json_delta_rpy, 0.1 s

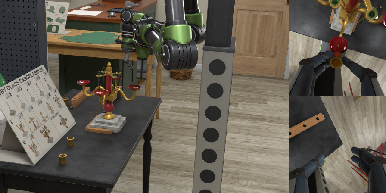R 305 -349 961, -22 -42 -88, -35 -81 47, 65, tips 0 -42 146, 12 40 146, -12 40 147. L 200 -6 983, 4 1 -100, 21 -98 0, 16, tips 0 16 144, 12 -18 146, -12 -17 146. Base. Camera -165 1730 1491, 19 -93 -32, -98 -21 3

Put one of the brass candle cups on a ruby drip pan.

{"right": {"grip": 0.52}, "left": {"grip": 0.01}}
